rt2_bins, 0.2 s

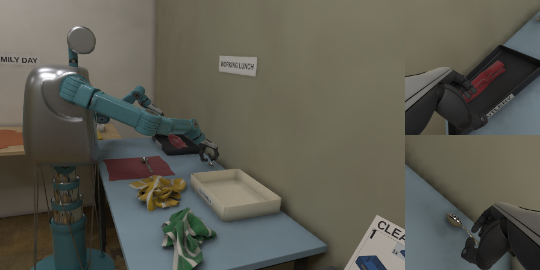R 668 -201 36, 6 0 -100, 100 -4 6, 5, tips 17 33 106, 18 62 107, 6 43 74. L 505 231 134, 0 0 -100, -100 0 0, 46, tips 15 -16 124, 21 -78 126, 4 -77 125. Base. Camera 29 -1568 551, 39 89 -24, 92 -39 5

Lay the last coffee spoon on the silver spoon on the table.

0 134 127 123 128 128 128 242 128 128 128 128 128 128 128 128 128 128 128 128 128 128 128 133 128 128 128 128 128 128 128 128 128 128 128 128
